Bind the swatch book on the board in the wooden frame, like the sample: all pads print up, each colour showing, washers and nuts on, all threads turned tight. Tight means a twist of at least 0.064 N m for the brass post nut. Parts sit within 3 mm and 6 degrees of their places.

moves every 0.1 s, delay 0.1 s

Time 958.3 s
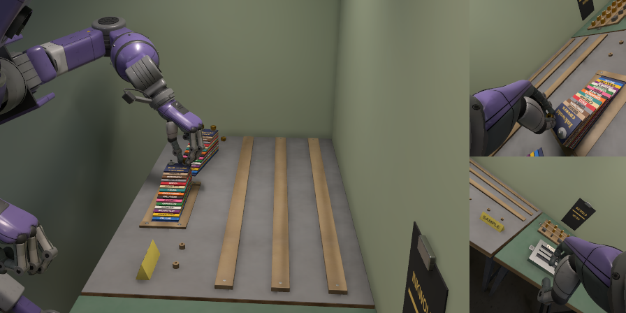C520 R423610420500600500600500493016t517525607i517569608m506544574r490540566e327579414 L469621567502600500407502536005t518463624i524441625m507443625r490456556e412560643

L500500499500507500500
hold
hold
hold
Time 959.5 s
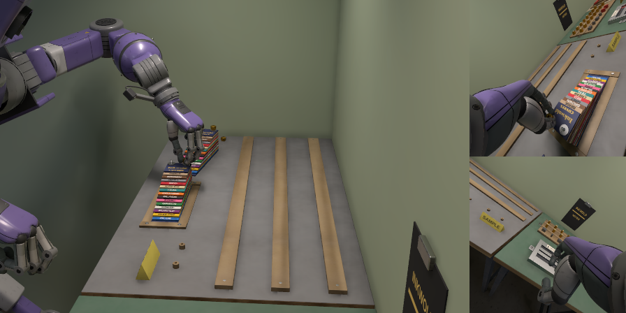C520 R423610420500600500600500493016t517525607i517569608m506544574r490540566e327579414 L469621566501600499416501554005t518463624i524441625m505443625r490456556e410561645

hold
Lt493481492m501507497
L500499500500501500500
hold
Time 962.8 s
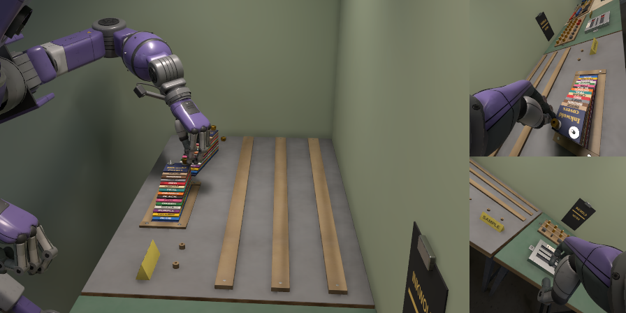C520 R423610420500600500600500493016t517525607i517569608m506544574r490540566e327579414 L473621565501600499431501572000t513453623i523450625m507446627r490459562e412561643

L503491504500497500500t502514501i502489501m500491500r500500504
L502491502500488500500t502516501i500487501m500488500r500500505
L500494500500478500500i500489500m500491500
L496497500501468500500
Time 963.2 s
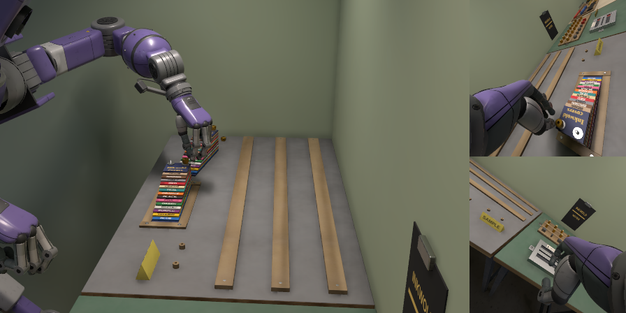C520 R423610420500600500600500493016t517525607i517569608m506544574r490540566e327579414 L473618566501600499426501567011t515465624i525440626m506439626r490460564e412560643

L492499500501461500500i500498500
L491499499500456499500e516486483
L492500498500456499500
L493501499500461500500t499499501
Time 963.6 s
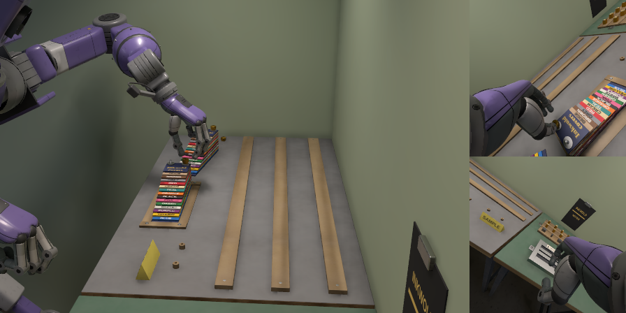C520 R423610420500600500600500493016t517525607i517569608m506544574r490540566e327579414 L471617566501600500402501519022t516472624i524435626m506435626r490459566e415557640

L494503499500469500500
L497506500500479500500
L499508500500488500500
L500509500
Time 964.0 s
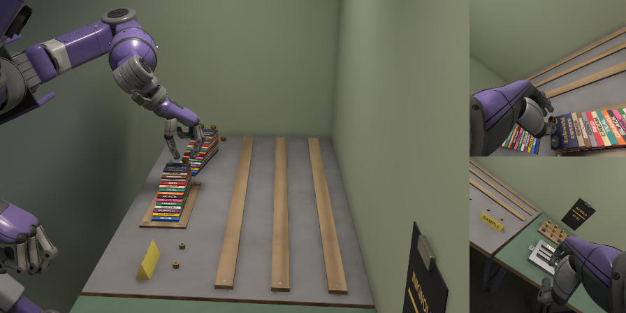C520 R423610420500600500600500493016t517525607i517569608m506544574r490540566e327579414 L469618566502600500404502474021t515471625i524435626m506435626r490459566e423554631

L500507500
hold
hold
L500500500500499500500
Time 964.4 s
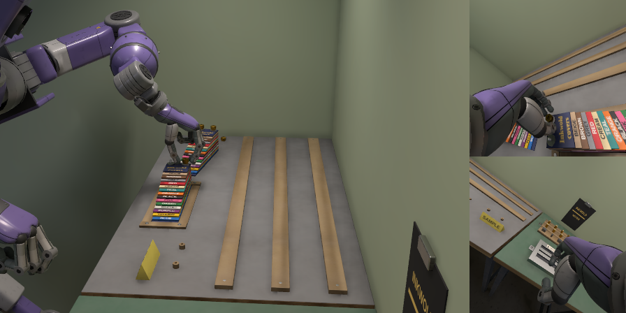C520 R423610420500600500600500493016t517525607i517569608m506544574r490540566e327579414 L469621566502600500405502470021t515471625i524435626m506435626r490459566e425555630

hold
hold
Lt500494500i500506500m500505500
L499500501m500506500
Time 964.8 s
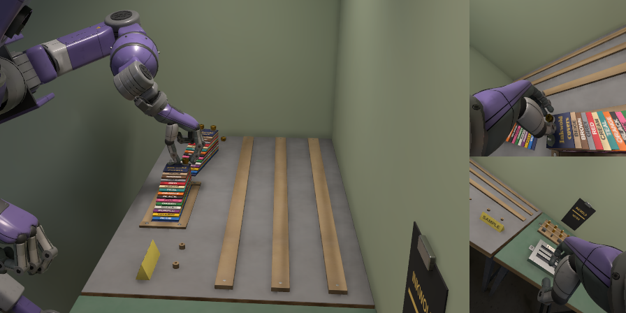C520 R423610420500600500600500493016t517525607i517569608m506544574r490540566e327579414 L469621566502600500405502469020t515471625i524435626m506435626r490459566e425555629

Lt500494500i499506500m500506500
Lt500494500i499507500m500506500
Lt500499499i500502499m500506499
L500500500500501500500t501494498i499504498m500503498
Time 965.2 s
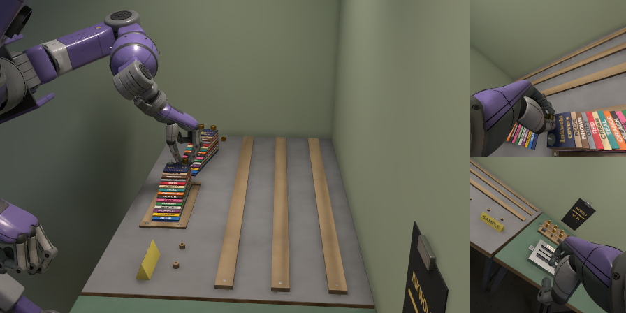C520 R423610420500600500600500493016t517525607i517569608m506544574r490540566e327579414 L468621566502600500405502469009t515465625i524441627m506441626r490459566e425555630

L500501500500503501500t501485495i498507497m500505497r500500498e498497501
L499500500500505500500t502479492i498510496m500507495r500500497
L499500500500507500500t501484494i499508497m500506497
L500500500500507500500i499509497r500500497
